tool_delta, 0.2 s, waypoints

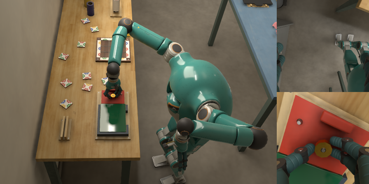R -52 1462 1180, 0 100 1, 86 0 51, 24, tips 0 -22 145, 12 19 146, -12 19 147. L 265 1277 695, 0 100 0, -31 0 95, 126, tips 0 75 145, 12 -74 147, -12 -74 147. Base. Camera 1518, 5 77 64, 100 -7 0

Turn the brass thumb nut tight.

R500500500500499556479t500524490i500481493m500482493 L500500500 B500500500
